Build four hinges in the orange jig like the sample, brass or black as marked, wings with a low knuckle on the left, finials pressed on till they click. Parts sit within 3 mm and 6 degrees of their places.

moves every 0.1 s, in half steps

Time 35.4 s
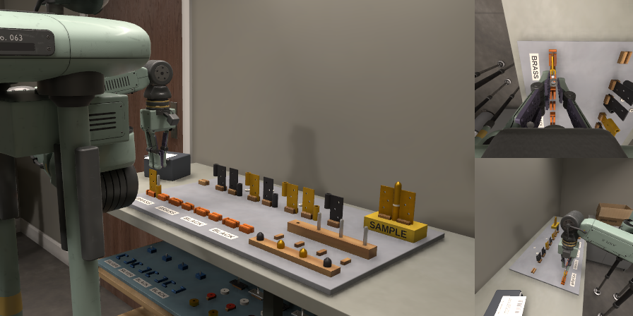C512 R444576594500600500574500568012e374536542

R496516500
R500510500
hold
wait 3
R500502502
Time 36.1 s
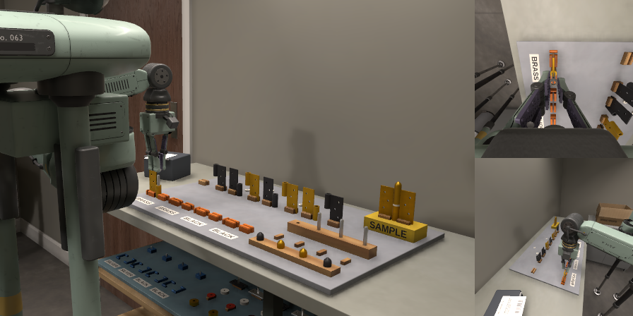C512 R444578594500600500574500568012e373537541

R500506502
R502508500
R502510500
R500512500
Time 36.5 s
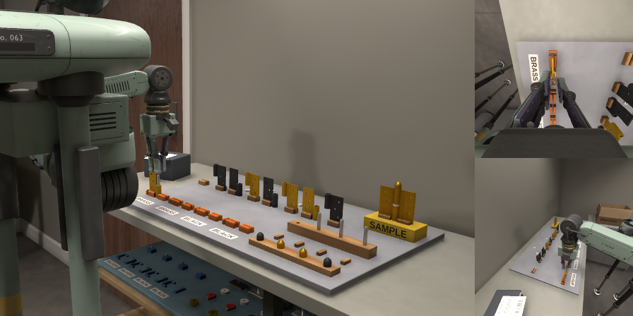C512 R444580594500600500574500568012e373537542

R500512500
R500512500
R500512500
R500510500
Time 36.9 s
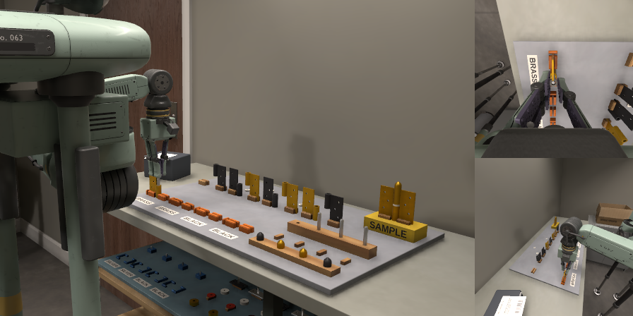C512 R444583594500600500574500568012e373539542

R500510500
R500512500
R500512500
R498510500
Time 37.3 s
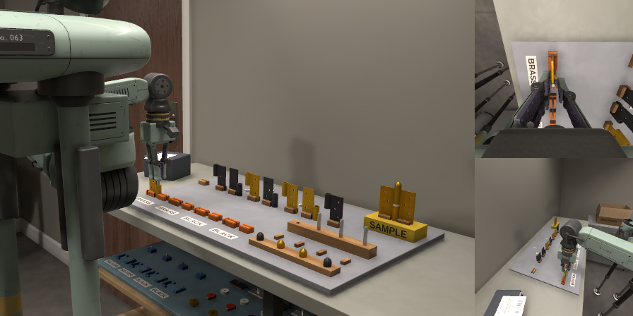C512 R444585594500600500574500568012e372540542

R498510500
R500512500
R500512500
R500510500
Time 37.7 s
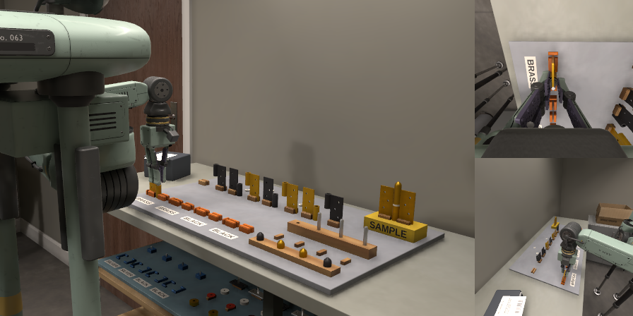C512 R444588594500600500574500567012e372541542

R500510500
R502508498
R500504500500500500514
hold
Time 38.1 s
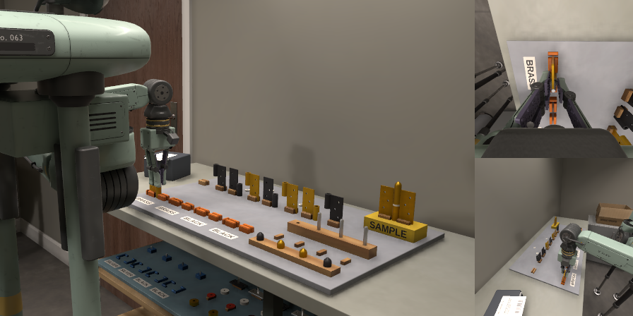C512 R444589594500600500574500568014e372542542

R500500500
hold
hold
hold
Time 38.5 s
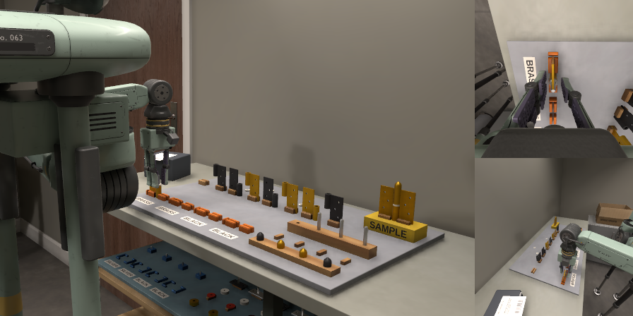C512 R444589594500600500574500568027e372542542

R500478500
R500456500
R500444500
R502442500
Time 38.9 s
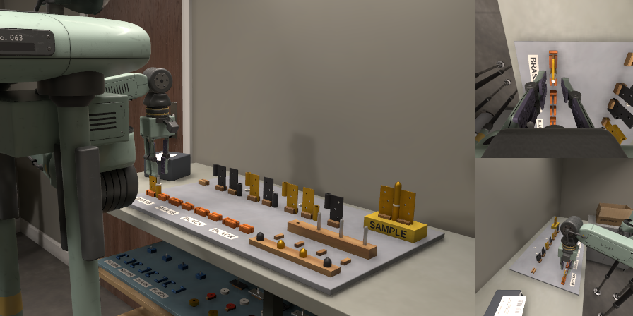C512 R444579594500600500574500568027e373538542

R512452500
R524468500
R548480501
R570486499
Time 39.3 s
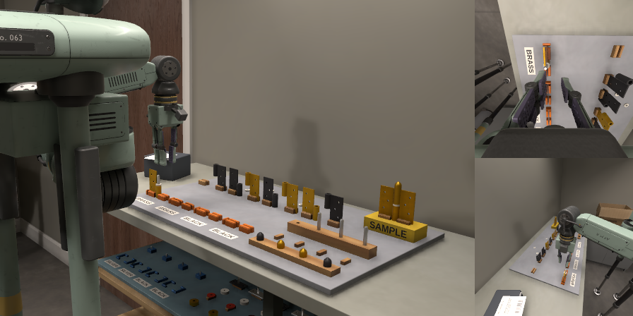C512 R452573594500600500574500567027e378534544

R584492500
R590494502
R590498502
R590500500
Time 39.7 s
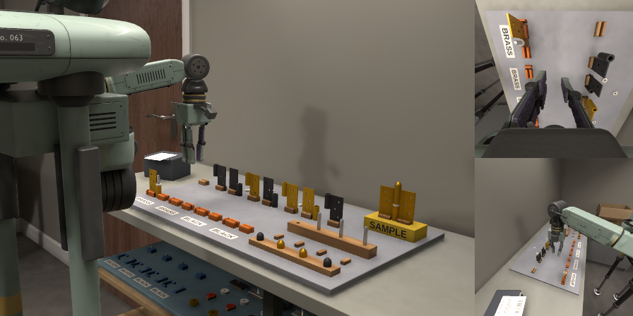C512 R472572594500600500574500568027e392531553

R588500500
R588502500
R588504502
R588506502
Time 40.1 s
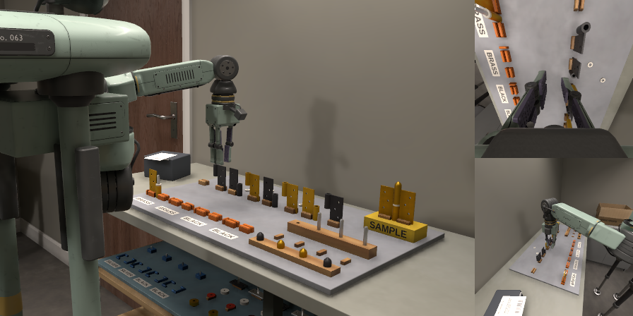C512 R491572595500600500574500568027e408529560

R584510500
R576512499
R558518499
R536526501
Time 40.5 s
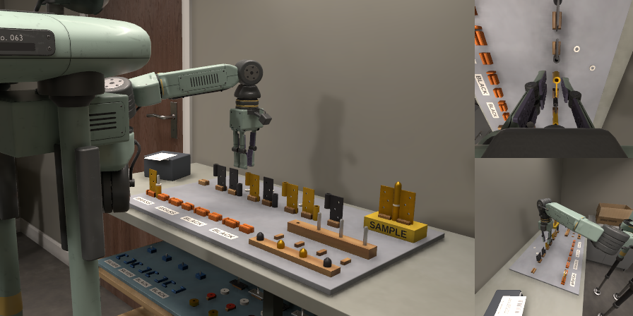C512 R506576595500600500574500568027e423530563

R514538500
R504546500
R500540500
R498528500
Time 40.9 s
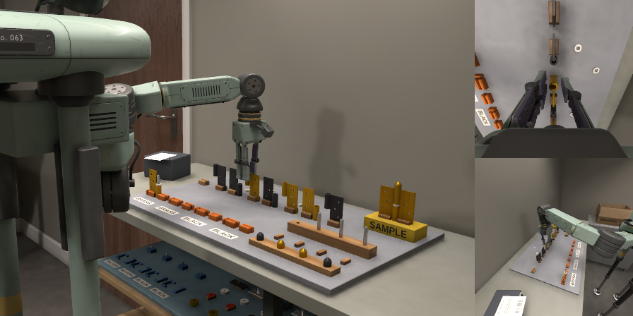C512 R507584595500600500574500568027e423534565

hold
R500504500
hold
R500500500
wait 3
R500500502500500500473
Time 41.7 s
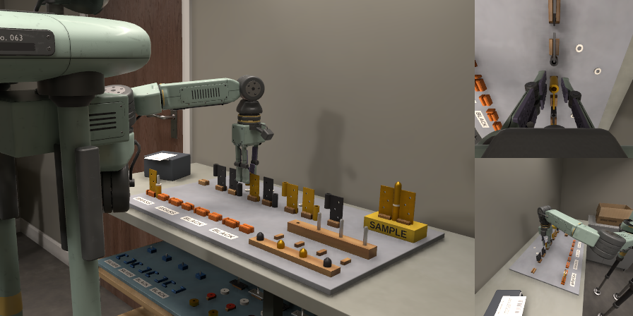C512 R507585595500600500574500568027e422535565

hold
hold
hold
hold
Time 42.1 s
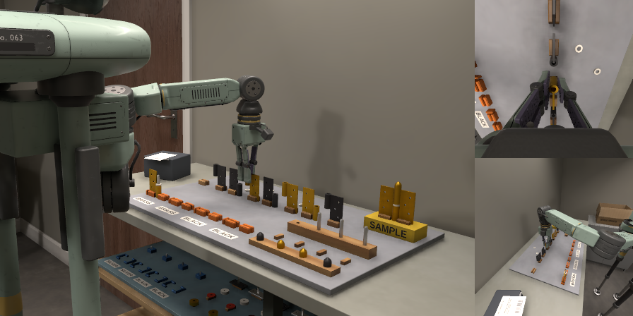C512 R507585595500600500574500568014e423535565

hold
hold
hold
R502496500
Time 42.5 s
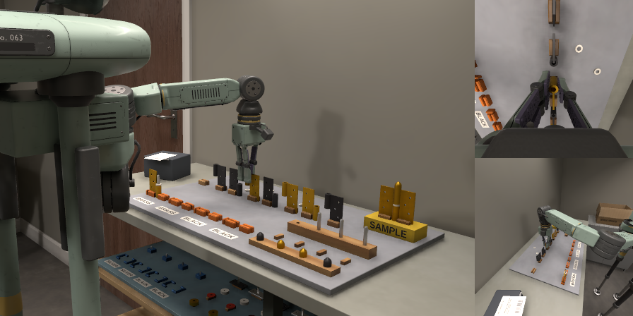C512 R507585595500600500574500567014e423535565

R502484500
R500470500
R500460498
R498460498
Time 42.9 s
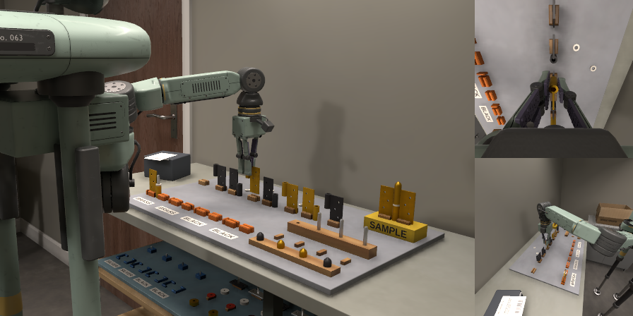C512 R507579595500600500574500567014e423533564

R488466500
R474476501e480482492
R452482499
R428486499
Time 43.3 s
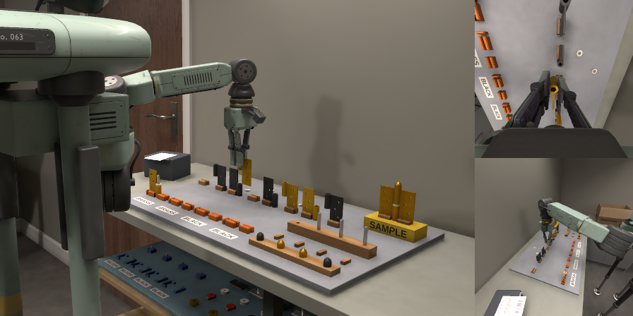C512 R499574595500600501574499567014e419529562

R416490500
R412492500
R408494498
R410496498
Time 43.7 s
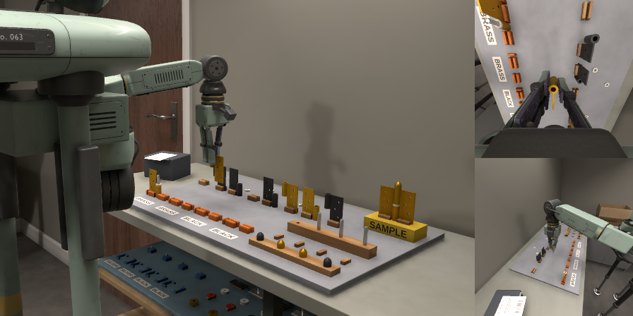C512 R480572594500600501574499567014e401529557

R410498500
R410498500
R412498500
R410498500
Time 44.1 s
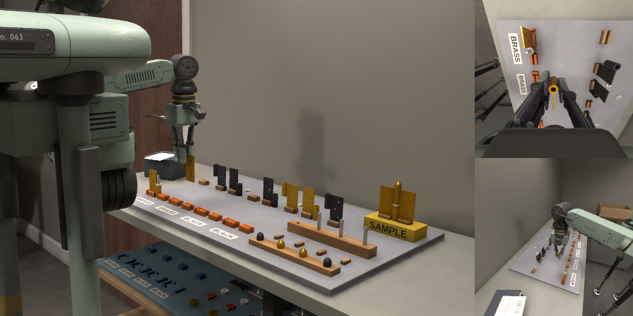C512 R460572594501600501574499567014e386531550

R414500500
R424502499
R444504499
R468508499
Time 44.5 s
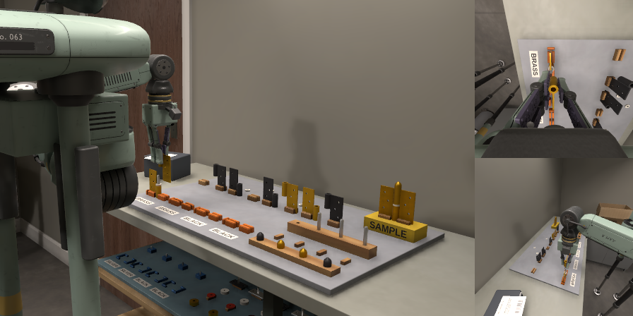C512 R445573594500600500574499568014e375533542

R486514500
R496516500
R500510500
R500504500
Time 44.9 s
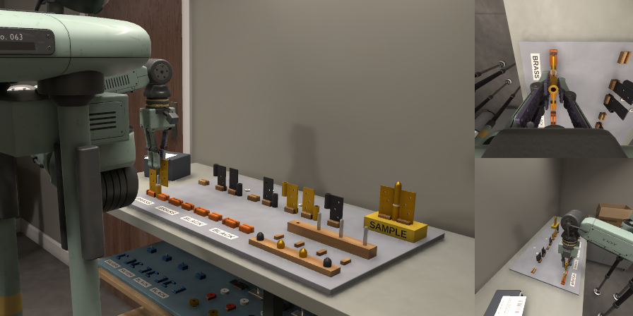C512 R444575594500600500574500567014e374535541

hold
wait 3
R500500502
R500504502
R500508502
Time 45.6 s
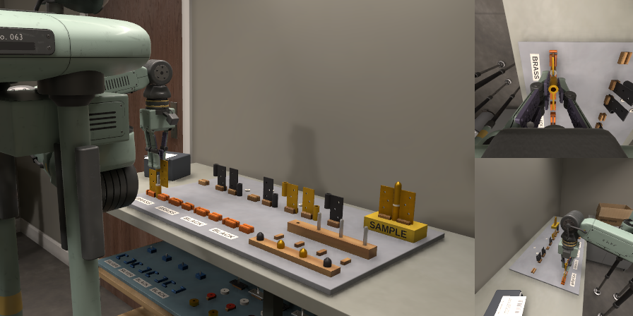C512 R444576594500600500574500567014e374535541

R500510500
R500510500
R500510500
R500510500
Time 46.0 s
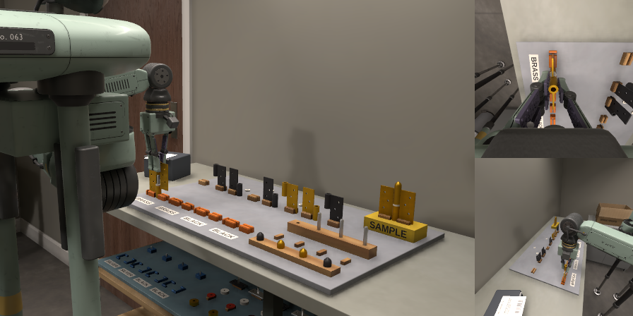C512 R444578594500600500574500568014e373536542

R498512498
R498512498
R500510500
R500510502
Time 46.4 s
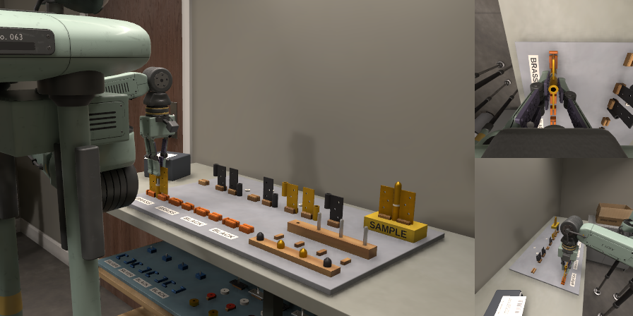C512 R444581594500600500574500568014e373538541

R500510500
R500510500
R500510500
R500510500
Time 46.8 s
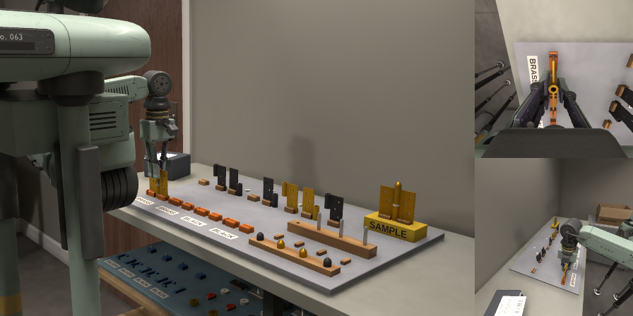C512 R444583594500600500574500567014e372539542

R500512500
R500510500
hold
R500500500500500500513
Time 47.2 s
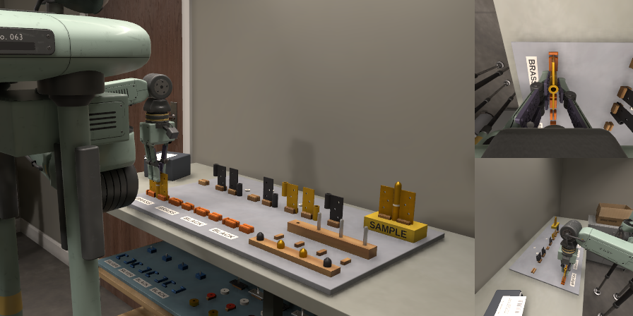C512 R444585594500600500574500567014e372540542

hold
hold
hold
hold
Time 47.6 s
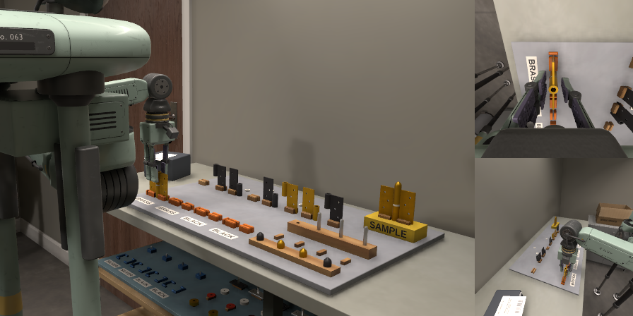C512 R444585594500600500574500567027e372540542

hold
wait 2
R500484500
R500468500
R500460500
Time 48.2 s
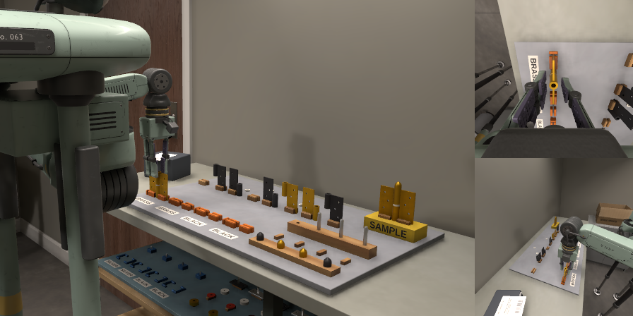C512 R444581594500600500574500567027e372538542

R502464500
R508472490
R516482476
R533492459
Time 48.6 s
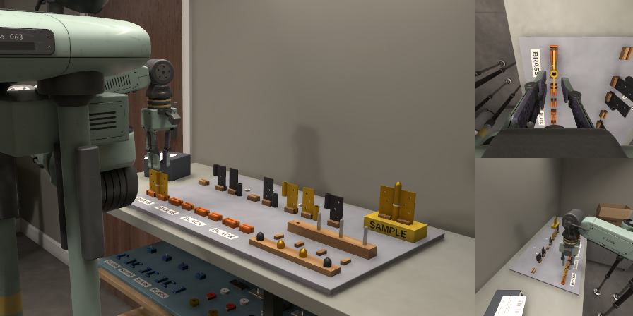C512 R447575591500600500574500568027e374535541

R549498439
R557502427e512482502
R562504421e516480504
R562506421e520482508
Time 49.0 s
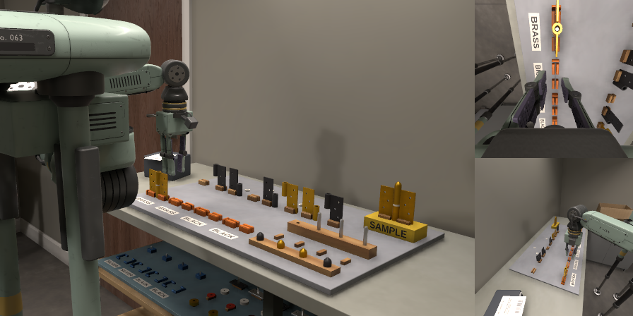C512 R459576575500600501574500567027e376531542

R562508421e524482512
R562508419
R562508421
R562510423e543498531
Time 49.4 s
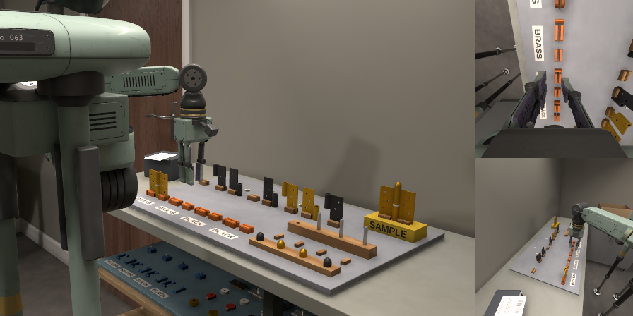C512 R473577557499600501574500568027e383527545

R564510419e553510541
R562510421e559506539
R562510423e567512543
R562510421e575506539
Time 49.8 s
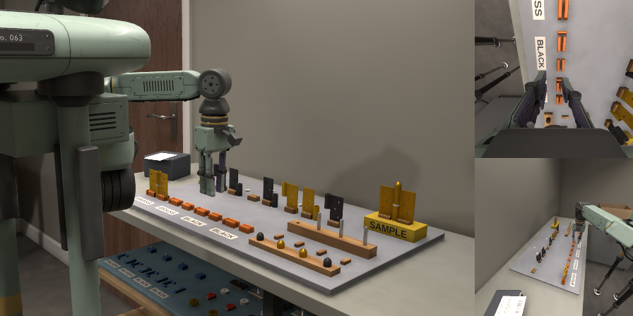C512 R487580540500600501574500567027e396528554

R562512421e585508538
R562512419e593510536
R562510421e595502528
R562510421e608510524
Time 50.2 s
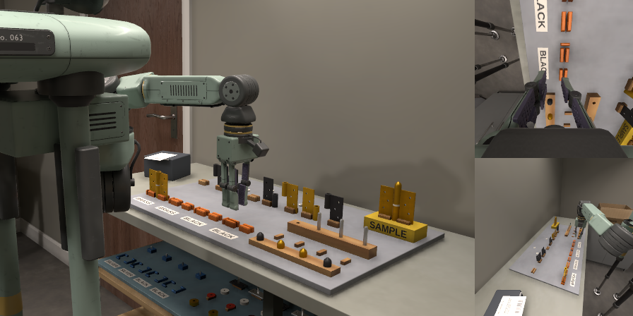C512 R501582522499600501574500568027e417528561

R562512421e608506514
R562512421e606496502
R562512421e614510500
R557514427e606514494
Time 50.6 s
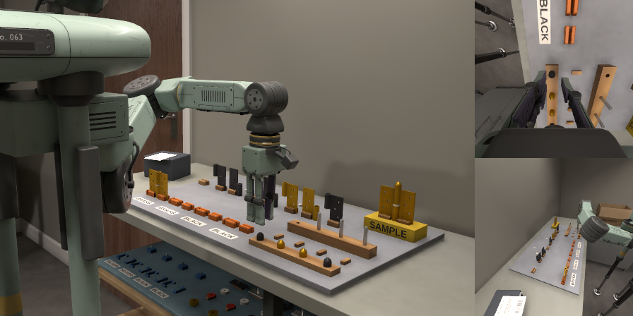C512 R514585505499600500574500567027e442529563

R553516433
R539516451
R523520470
R510524488
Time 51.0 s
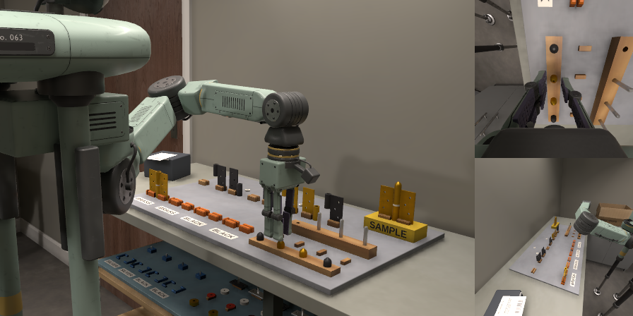C512 R522589496500600501574500567027e458529560

R504526498
R500526500
R500522500
R500514500
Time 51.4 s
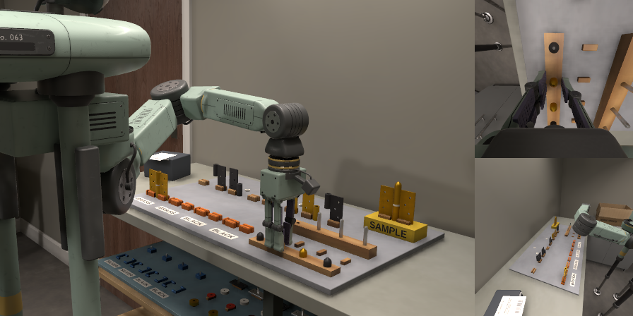C512 R522595495500600500574500568027e459531560

hold
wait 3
R500500502500500500473
hold
R500500500
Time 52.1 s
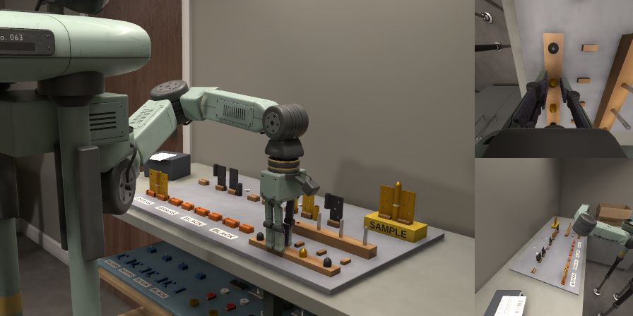C512 R522595496500600500574500567020e459532561

hold
hold
hold
hold
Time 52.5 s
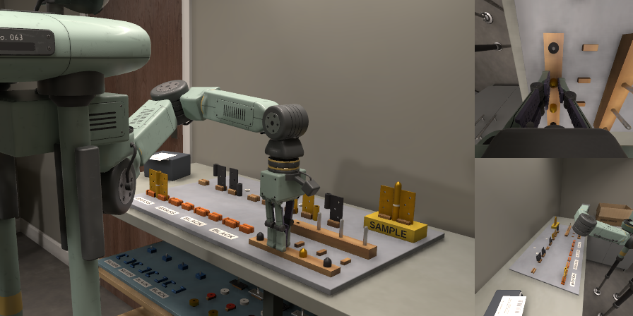C512 R522595496500600500574500567014e459532561

hold
R500488500
R500468500
R500458508
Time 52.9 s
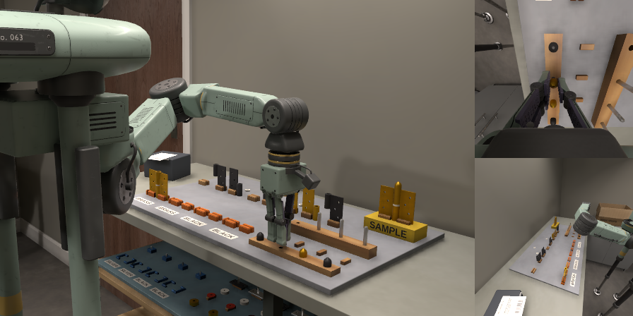C512 R522590496500600500574500567014e459530560

R498462520
R495472542
R491478568
R484484590
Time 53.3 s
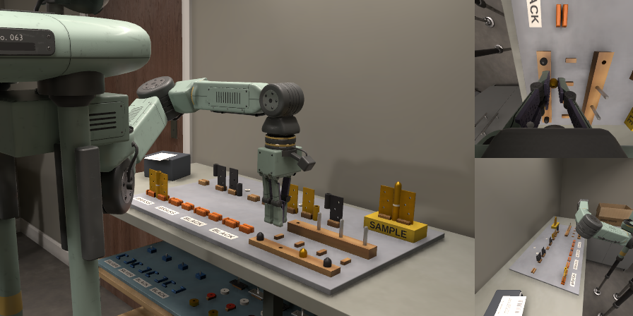C512 R520584507500600500574500567014e451530562

R476486598
R468488599
R462490593
R454490591
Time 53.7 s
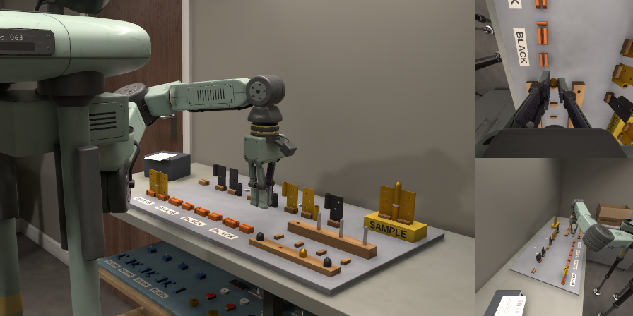C512 R513582528500600500574500567013e434535565

R448490591
R444490587
R440490583e414492484
R436492581e414488478
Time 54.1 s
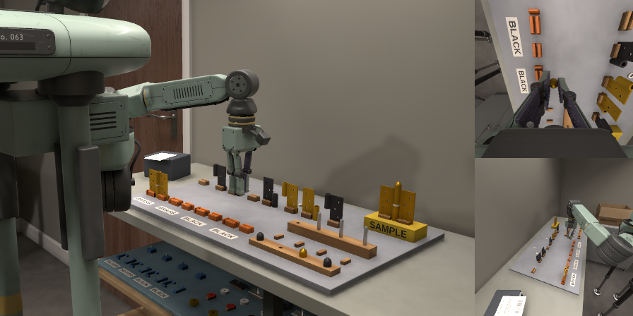C512 R500579547500600500574500568014e415537564

R432492579e420496476
R430492577e421486468
R427490575e425484465
R425490571e433502471
